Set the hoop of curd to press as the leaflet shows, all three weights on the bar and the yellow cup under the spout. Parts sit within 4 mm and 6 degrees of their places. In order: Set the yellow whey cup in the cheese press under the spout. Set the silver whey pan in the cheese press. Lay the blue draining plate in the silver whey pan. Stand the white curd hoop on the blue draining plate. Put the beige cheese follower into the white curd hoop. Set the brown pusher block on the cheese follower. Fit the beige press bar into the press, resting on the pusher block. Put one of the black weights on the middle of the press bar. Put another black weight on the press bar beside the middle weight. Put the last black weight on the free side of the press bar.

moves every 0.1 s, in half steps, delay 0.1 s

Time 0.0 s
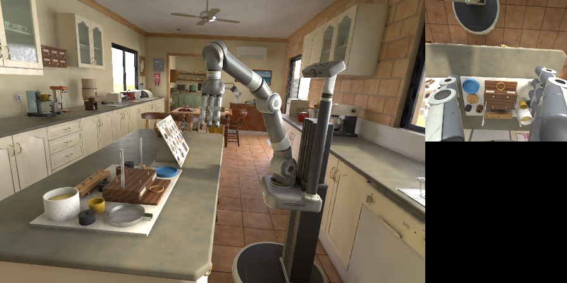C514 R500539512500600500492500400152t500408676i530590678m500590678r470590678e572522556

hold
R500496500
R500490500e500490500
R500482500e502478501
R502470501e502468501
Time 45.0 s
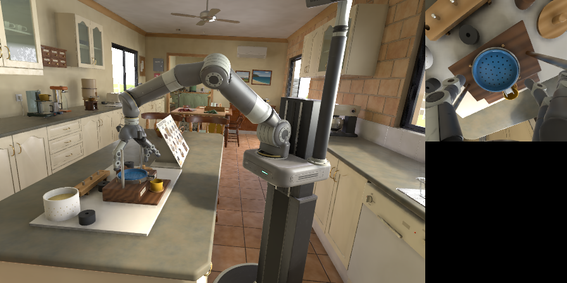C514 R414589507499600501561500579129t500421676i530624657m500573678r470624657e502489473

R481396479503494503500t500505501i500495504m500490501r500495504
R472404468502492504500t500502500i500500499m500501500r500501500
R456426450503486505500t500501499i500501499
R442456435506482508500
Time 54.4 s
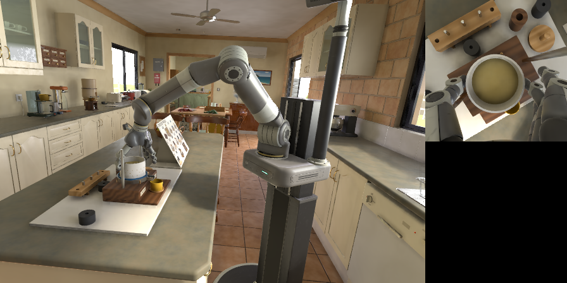C514 R414593507474594522560498580112t500430676i530595676m500565678r470599675e516485460

R500466500t500496500i500530481m500497500r500525482
R502442501498502499500t500503500m500489499
R500422506
R498408514497508495500t500504500m500488500r500507494
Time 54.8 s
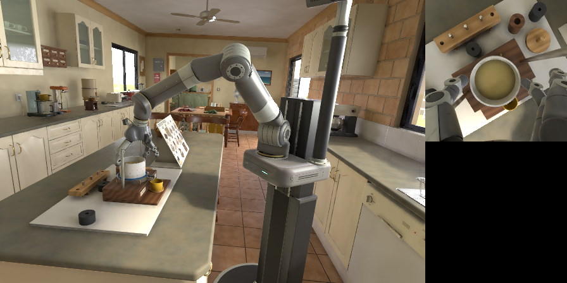C514 R414585507474594521561499579111t500428676i530618663m500563678r470618663e518482461

R497406529492512491500t500503500m500487500
R495426556491514489500t500505500m500487501
R492456580491516489500t500510500m500488500
R492496593492516491500t500513500m500488500
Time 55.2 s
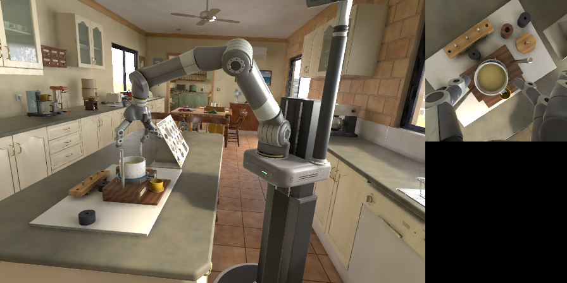C514 R414566513480596519567499575091t500432676i530624657m500547678r470625657e518478468

R493532591491514492500t500513500m500488500
R494554587490514494500t500511500m500489500
R494562584490514494500t500510500m500501500
R495566580490516494500t500511500m500504500
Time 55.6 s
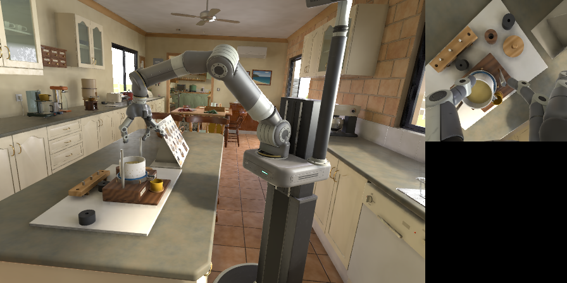C514 R412571533489598514575499566064t500446676i530624657m500533678r470625657e506483478

R494568579491516495500t500512500
R495570577491514495500t500512500
R496572576491514495500t500512500
R496574570491514495500t500502499m500496499
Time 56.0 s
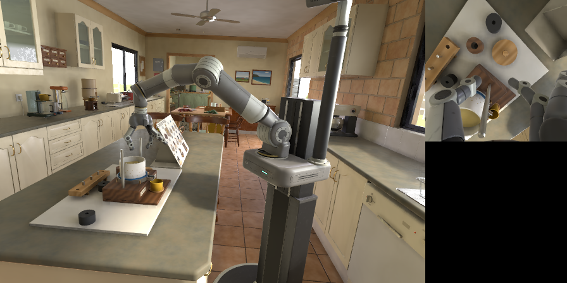C514 R411586550496600507582499557056t500458676i530624657m500537678r470625657e493493491

R495572561490514497500t500508498i500498502m500482496r500495504
R497562544491510498500t500505500i500500499m500495500r500500501
R499550526496506499500t500504500m500498501
R499530510t500501500m500500501
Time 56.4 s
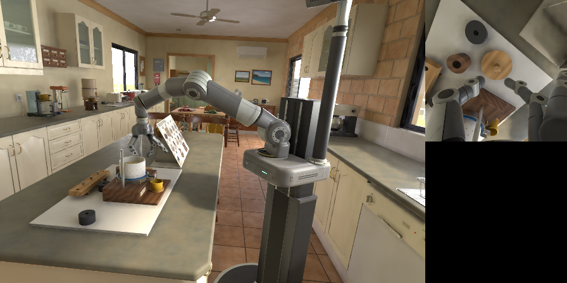C514 R410602563500600500587500549037t500466675i530623658m500526676r470622659e484505504

R500512500t500509498i500500499m500485496r500496503
R501502498t500501500i500505496m500501500r500501499
Rt500500501i500503497m500504501
Ri500506494
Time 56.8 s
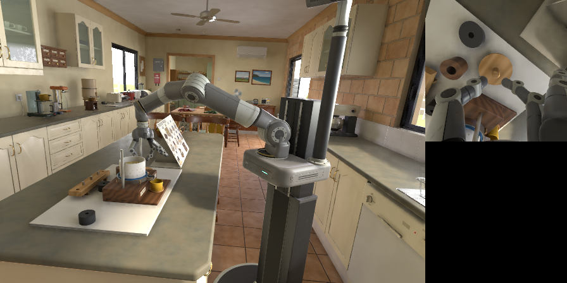C514 R410606565500600500588500548027t500471675i530618663m500521676r470622659e482507505

R500500500
Ri500505496
hold
R500506500
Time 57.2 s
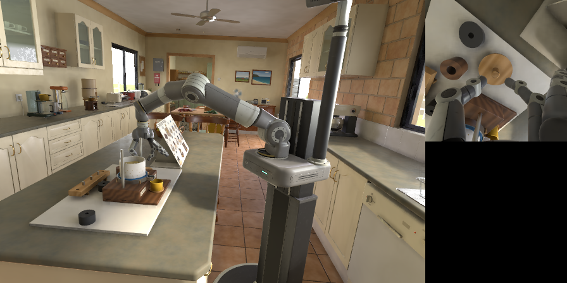C514 R410606565500600500588500548037t500468676i530620661m500529678r470624657e483507505

R500516500i500504496
R500528500
R500540500
R500542500i500504496
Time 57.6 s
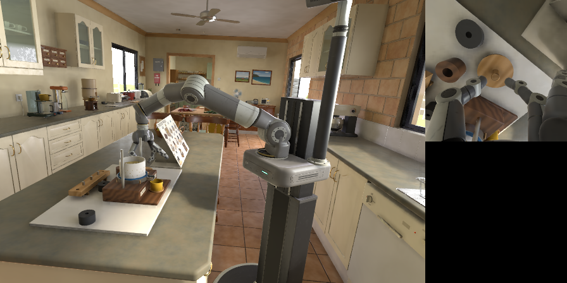C514 R410610565500600500588500548037t500468676i530621660m500529678r470624657e482509505

R500534500
R500520500
hold
hold
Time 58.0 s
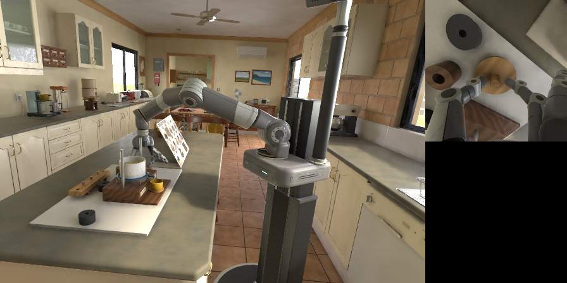C514 R410617565500600500588500548037t500468676i530621660m500529678r470624657e480512505

R500500500
Rt500505500i500503497m500496500
hold
Rt500505500m500496500
Rt500505500m500496500
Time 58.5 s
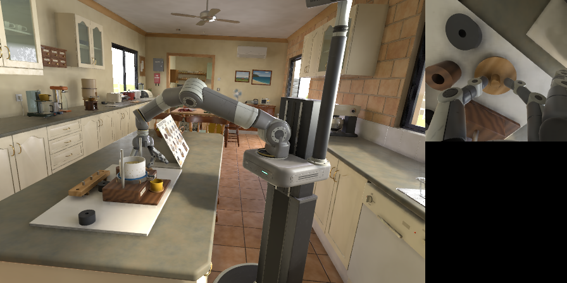C514 R410617565500600500588500548031t500472676i530621661m500526678r470624657e480512505

Rt500505500m500496500
Rt500505500m500496500
Rt500505500m500496500
Rt500499500m500496500
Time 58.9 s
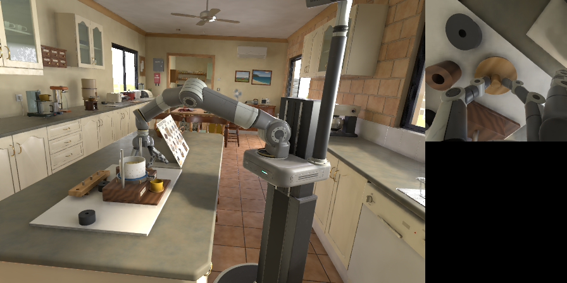C514 R410617565500600500588500548022t500477676i530620661m500521678r470624657e480512505

Rt500499500m500496500
Rt500504499m500495499r500499501
Rt500511496i500501499m500487495r500495504
Rt500516494i500497503m500480491r500493506
Rt500516494i500493505m500478490r500492506
Ri500493506r500492506
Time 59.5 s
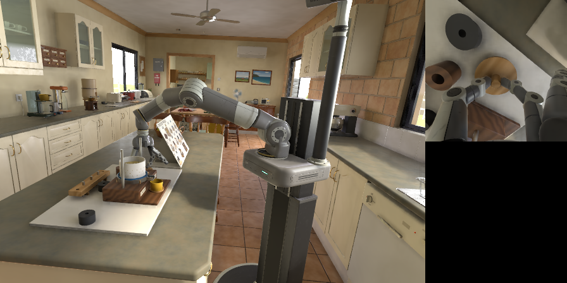C514 R410617565500600500588500548017t500479675i530619662m500518678r470621660e480512505

Ri500493505r500492506
Ri500492505r500492505
Ri500492505r500492505
R501490498i500493504r500492505
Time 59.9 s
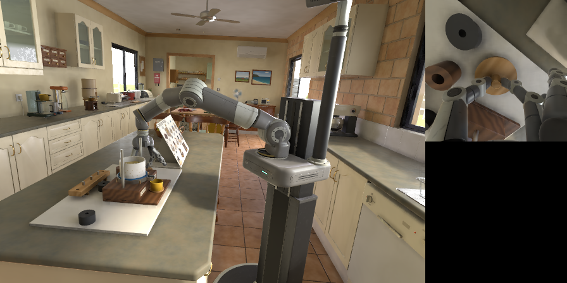C514 R410617565500600500588500548016t500479675i530610669m500518677r470611667e480512505

R503474500i500493504r500492505
R511454493500498500500r500492504
R527436484500496500500i500495502r500491504
R549430473500494500500
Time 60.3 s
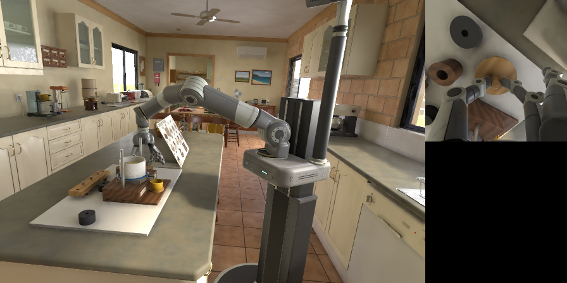C514 R411612564500600500587500549016t500479675i530601674m500518677r470601673e482509504

R565434463500492500500i500497501r500496502
R576442457498490499500i500496502
R581450453500490497500
R584456450500492497500e566434453
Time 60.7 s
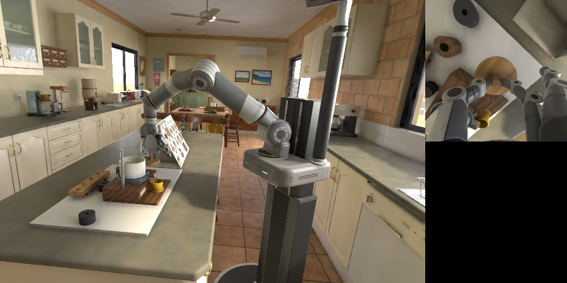C514 R424598557499600500584501554016t500479675i530597675m500518677r470595676e493491496

R582456446500492497500
R570454439500490497500
R552448429500490497500
R523446423500492497500
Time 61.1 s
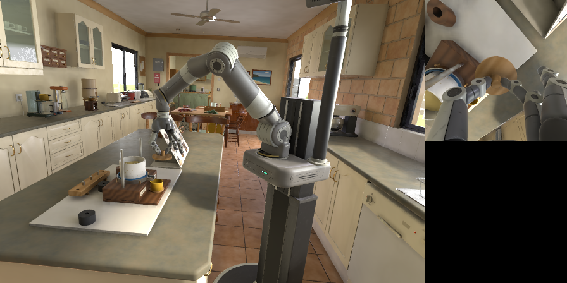C514 R441588545499600500580501559016t500479675i530594677m500518677r470595676e509476487

R488446419500492497500
R458448423500490497500
R436456430500490497500
R424464435500492497500
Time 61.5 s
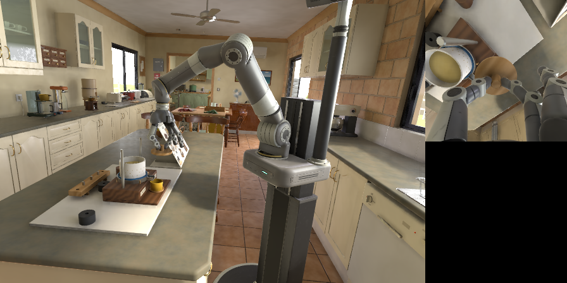C514 R440576528499600500576501565016t500479675i530594677m500518677r470595676e520471481

R418470439498492499500
R418480442498490499500
R420496443499490502500
R434518454499492502500
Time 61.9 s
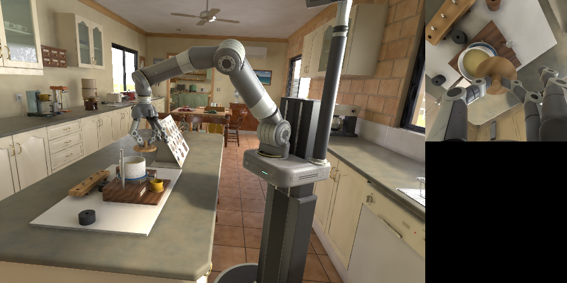C514 R423569514501600500572499570016t500479675i530594677m500518677r470595676e512478477

R462538473
R485538490499498502500
R496522499
R500506500
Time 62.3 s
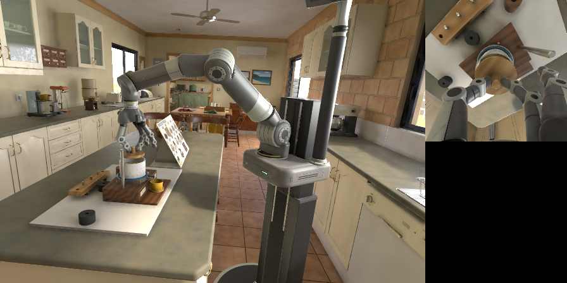C514 R414575507501600500569499573016t500479675i530594677m500518677r470595676e504485476

hold
R500500500
hold
hold
hold
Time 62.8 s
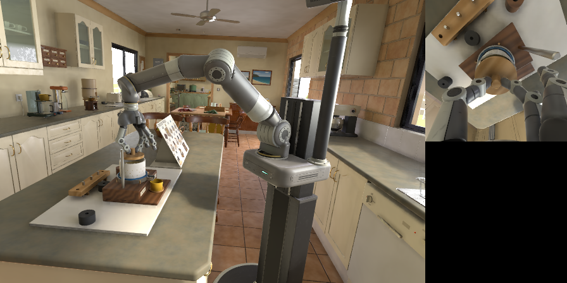C514 R414576507500600500569500573016t500479675i530594677m500518677r470595676e504486476

hold
R500504500
R500508500501500498500
R500510500503500497500
R498510499
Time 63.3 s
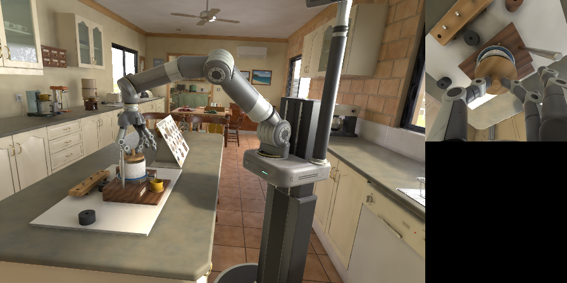C514 R414578507501600500569499573016t500479675i530594677m500518677r470595676e504486475

R500512500
R500510500
R501510498
R501510498
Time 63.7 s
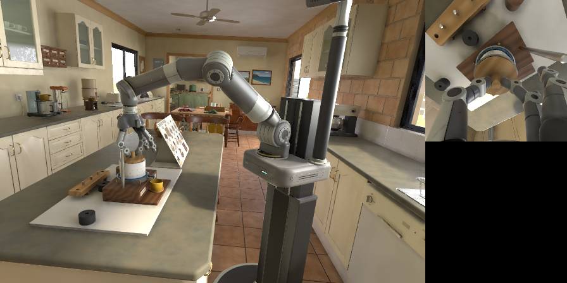C514 R413580507502600501569498573016t500479675i530594677m500518677r470595676e503487475

R500510500
R499508502
R500508500
R500510500
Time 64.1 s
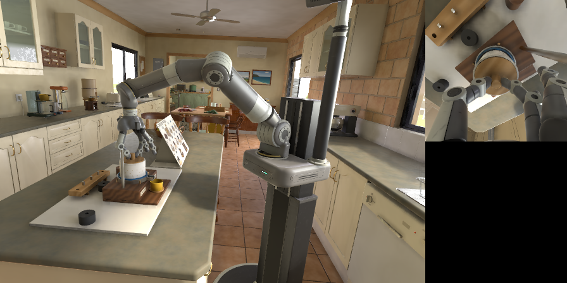C514 R413582507502600501569498573016t500479675i530594677m500518677r470595676e502488475

R501510498
R500510500
R500510500
R502510501
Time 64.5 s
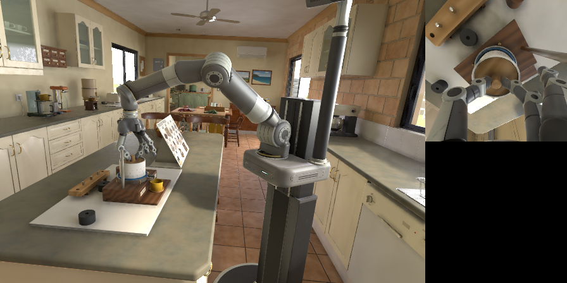C514 R413585507502600501569498573016t500479675i530594677m500518677r470595676e502489474

R502508501
R500504500
hold
hold
hold
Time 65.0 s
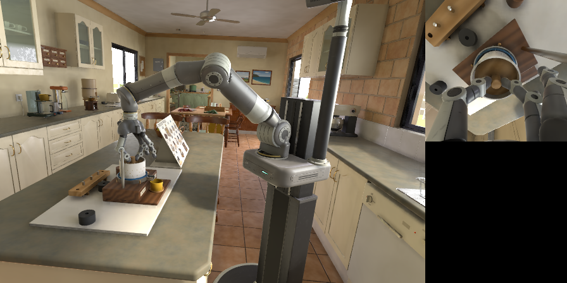C514 R414586507502600501569498573016t500479675i530594677m500518677r470595676e502489474

hold
R501500498
R501502498
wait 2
Rt500510497m500485495
Rt500502499m500496499
Rt500499500m500501500
Rt500498500m500502500
Rt500497500m500503500
Rt500495500i500504498m500505500r500504498
Rt500493500i500517491m500506500r500516491
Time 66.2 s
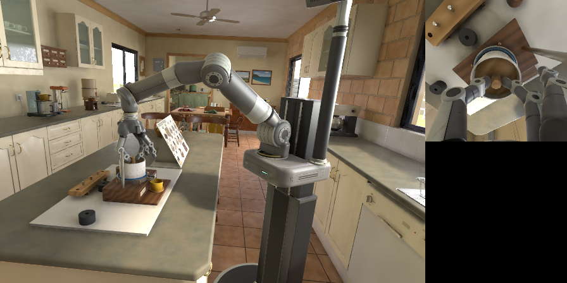C514 R414587507502600501569498573021t500477676i530594677m500521678r470595676e502489474

Rt500495500i500523486r500520489
Ri500521486r500517490
Ri500513490r500512491
R500494500i500509493r500510492
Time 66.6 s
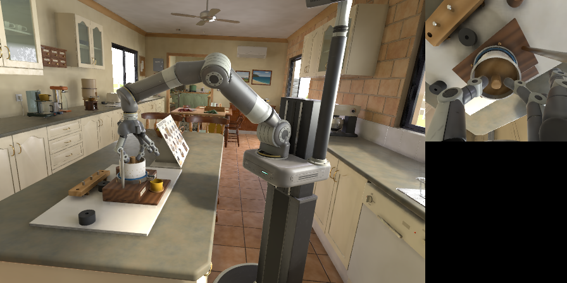C514 R414587507502600501569498573032t500471676i530615665m500527678r470613666e502489474

R500482500i500506495r500508493
R499464502500498500500r500505496
R497440503502488501500r500503498
R494424510502476501500
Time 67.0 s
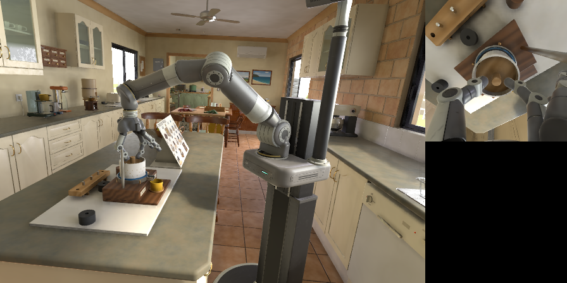C514 R414582507502600501568498573033t500471676i530624658m500527678r470623658e503488475

R486422525503460503500
R474438543502446504500
R461472561500442506500
R455504572500442506500t500494500m500505500
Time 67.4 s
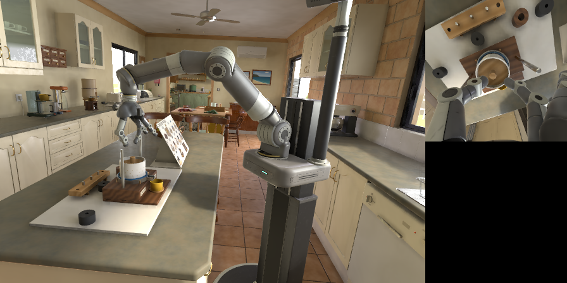C514 R410567512498600503544498590033t500471676i530624657m500527678r470625657e504483481

R455528572500442506500
R457542569499442507500m500505500
R462552567499442507500t500493500m500507500
R461556564498442509500
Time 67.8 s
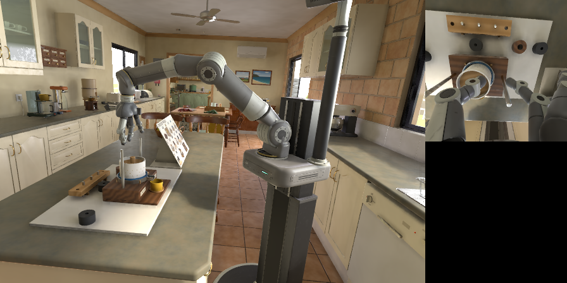C514 R400571527494600501501499600042t500466676i530624657m500532678r470625657e497487494

R461560561498442509500t500491500m500509500
R464562561496442507500t500495500m500505500
R465566557496442507500t500491500m500508500
R466570555496444507500t500494500
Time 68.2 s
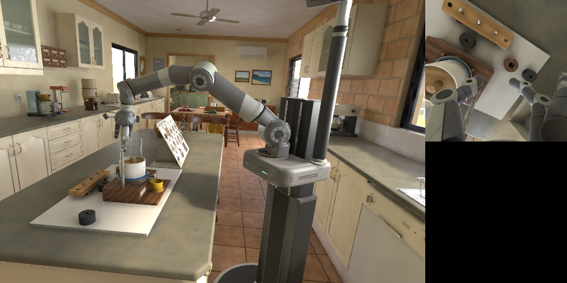C514 R392583541490599496456500590058t500459676i530624657m500540678r470625657e489496509

R470572548495444506500t500495500
R476572537495450506500
R485564524496464505500
R494550510497480503500
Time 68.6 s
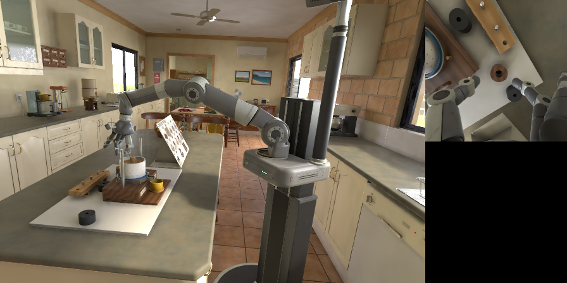C514 R385598551490599488423500564069t500453676i530624657m500545678r470625657e482511523

R497528503499492502500
R500514500
hold
hold
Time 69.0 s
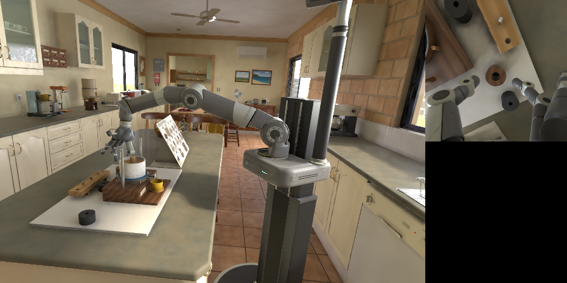C514 R384606553491599486417500556069t500453676i530624657m500545678r470625657e480517527

hold
hold
R500510500
R500522500
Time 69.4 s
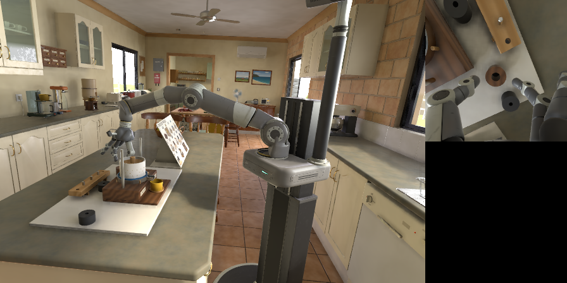C514 R384606553490599486417500556069t500453676i530624657m500545678r470625657e480517527

R500538500
R500546500
R500540500
R500526500
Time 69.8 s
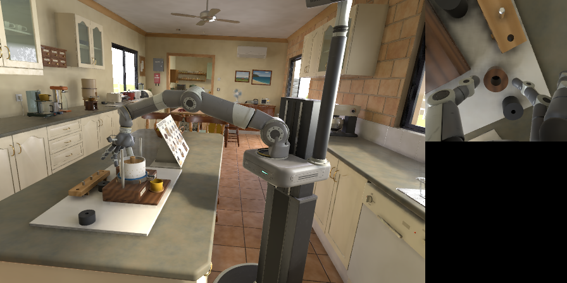C514 R384614553491599486417500556069t500453676i530624657m500545678r470625657e479520527

R500514500
hold
hold
Rt500504500m500496500
Rt500512500m500488500
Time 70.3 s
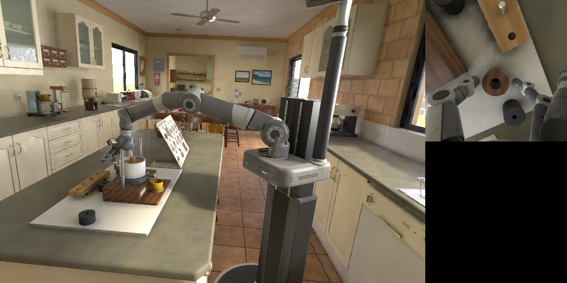C514 R384617553490599486417500556069t500453676i530624657m500545678r470625657e479522527

Rt500512500m500488500
Rt500512500m500488500
Rt500502499i500499501m500496499
Rt500507498i500494505m500487496r500496503
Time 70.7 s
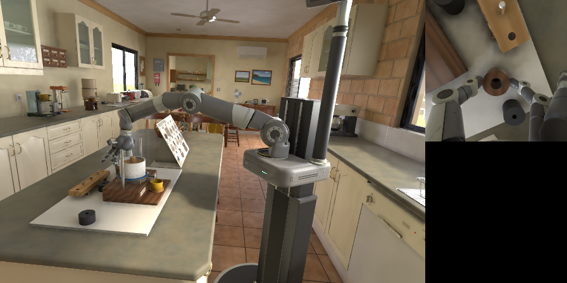C514 R384617553490599486417500556052t500461676i530624657m500537679r470625657e479522527

Rt500513496i500493506m500478493r500492506
Rt500514496i500492506m500477493r500493506
Rt500517496i500492506m500476493r500492506
Ri500492506r500492506
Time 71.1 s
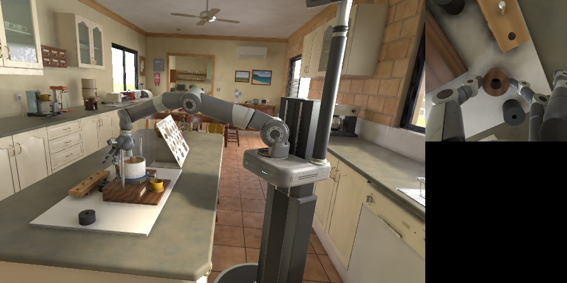C514 R384617553490599486417500556050t500462675i530617663m500535678r470618663e479522527

Ri500492505r500492506
Ri500492505r500492505
Ri500492505r500492505
R500496500i500492505r500492505
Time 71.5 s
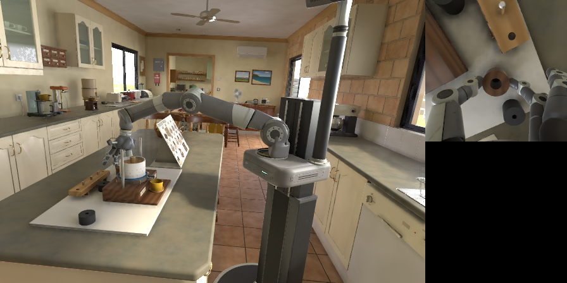C514 R384617553490599486417500556050t500462675i530607670m500535678r470608670e479522527

R500484500i500492505r500492504
R501466498
R503442497
R504420495r500496502
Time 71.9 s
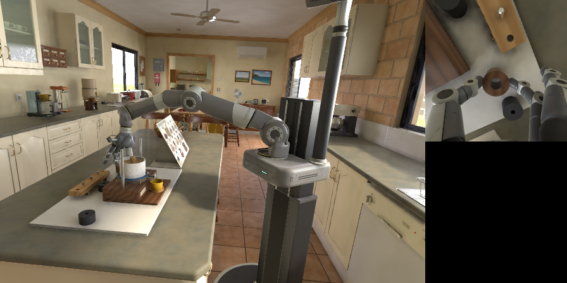C514 R384612553490599486417500557050t500462675i530599675m500535678r470599675e479520527

R506406490
R511402483
R518402473
R524406465
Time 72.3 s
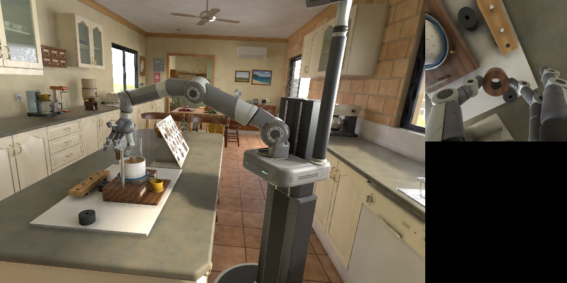C514 R386591550490598486418499557050t500462675i530598675m500535678r470596676e483509525

R530416452
R539430439e537428450
R546450427e545428444
R551466418e551432446
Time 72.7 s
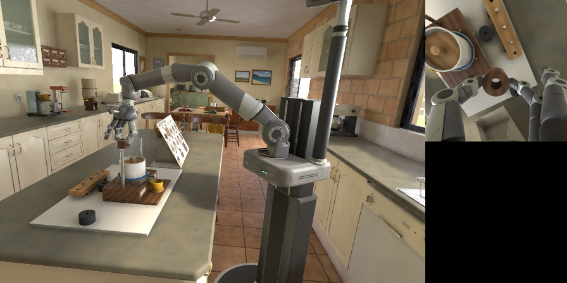C514 R393574539489598486418499557050t500462675i530598675m500535678r470595676e491493516

R555482413e554438449
R555492413e553446453
R554496415e552454457
R552498420e548460462
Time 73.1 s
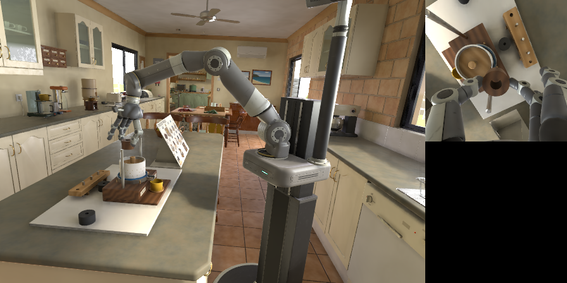C514 R405571520489598486418499557050t500462675i530598675m500535678r470595676e503479505

R543504437
R529510456
R514510478
R504506493
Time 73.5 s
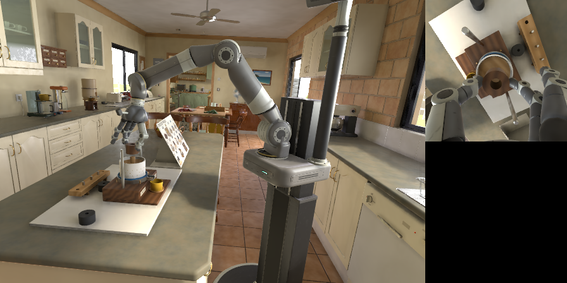C514 R414572508490599486418500557050t500462675i530598675m500535678r470595676e512472499

hold
R500502500
hold
hold
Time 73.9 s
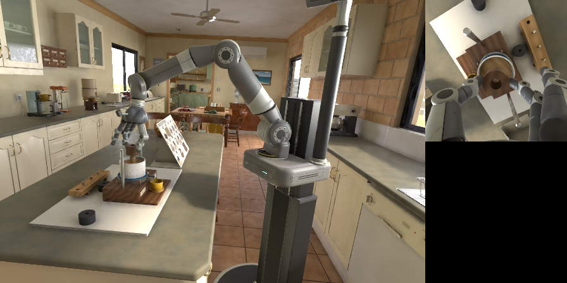C514 R414573507490599486418500557050t500462675i530598675m500535678r470595676e512472498

hold
R500504500
R498508499
R498510499
R500510500
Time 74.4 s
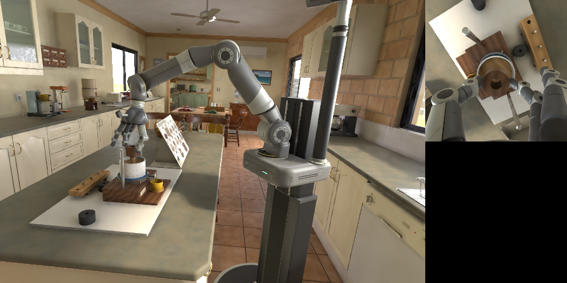C514 R414574507490599486417500556050t500462675i530598675m500535678r470595676e512472498

R500510500
R500508500
R500510500
R502510501
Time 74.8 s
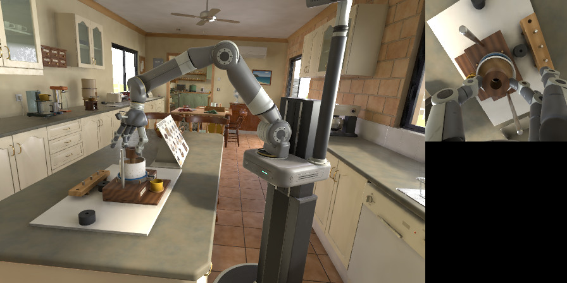C514 R414576507490599486417500556050t500462675i530598675m500535678r470595676e511473498

R502510501
R501510498
R501510498
R500508500
